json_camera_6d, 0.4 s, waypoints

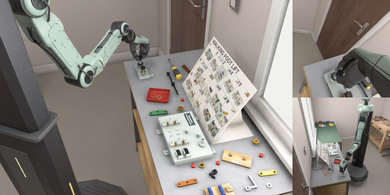R -36 -229 1634, 7 74 67, 72 -50 49, 15, tips 17 38 148, 31 71 149, 8 73 149, -14 51 67. Base. Camera 965, -5 -76 -65
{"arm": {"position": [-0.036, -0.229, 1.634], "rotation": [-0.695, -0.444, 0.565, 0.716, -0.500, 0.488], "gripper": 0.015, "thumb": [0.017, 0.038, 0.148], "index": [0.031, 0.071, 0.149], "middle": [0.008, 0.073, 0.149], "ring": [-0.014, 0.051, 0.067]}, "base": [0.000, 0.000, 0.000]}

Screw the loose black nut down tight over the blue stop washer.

{"arm": {"position": [-0.035, -0.229, 1.634], "rotation": [-0.431, -0.565, 0.703, 0.899, -0.335, 0.282], "gripper": 0.000, "thumb": [0.022, 0.057, 0.142], "index": [0.029, 0.063, 0.146], "middle": [0.008, 0.065, 0.146], "ring": [-0.014, 0.051, 0.068]}, "base": [0.000, 0.000, 0.000]}
